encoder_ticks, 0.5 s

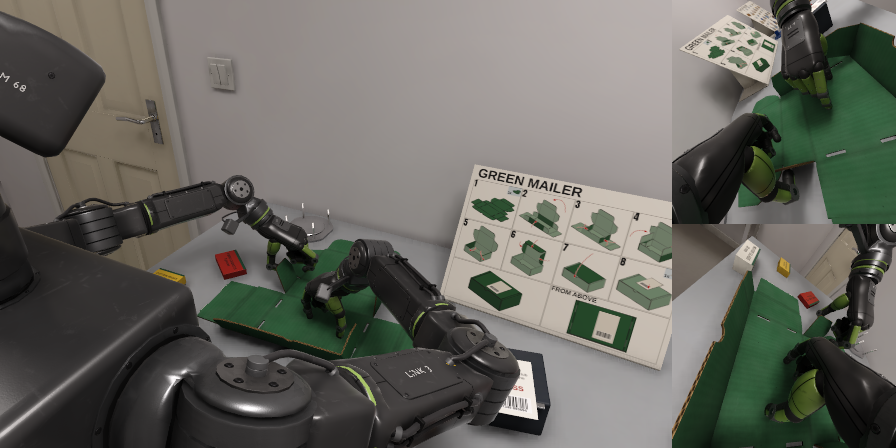R joints 62 26 -74 79 83 -55 -30, 516 -20 837, -1 0 -100, 27 96 0, 46, tips 15 5 124, 16 88 125, 6 44 73, -10 40 65, -21 39 59. L joints 65 24 -65 53 98 -62 -57, 609 108 860, 2 -8 -100, -31 95 -8, 28, tips 16 -17 107, 16 -77 107, 6 -44 74, -10 -40 66, -22 -39 60. Torso joints 426. Base. Camera -121 -380 1488, 77 40 -50, 45 -89 -1
2754,2339,1202,2944,2991,1425,1706,46,15,5,124,16,88,125,6,44,73,-10,40,65,-21,39,59,2791,2318,1312,2645,3158,1348,1396,28,16,-17,107,16,-77,107,6,-44,74,-10,-40,66,-22,-39,60,426,0,0,2048

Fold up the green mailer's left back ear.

2750,2328,1187,2925,2978,1418,1710,48,15,3,124,14,89,126,6,44,73,-10,40,65,-21,39,59,2822,2158,1256,2489,3078,1348,1440,28,17,-17,106,16,-77,107,6,-44,74,-10,-40,66,-21,-39,60,426,0,0,2048
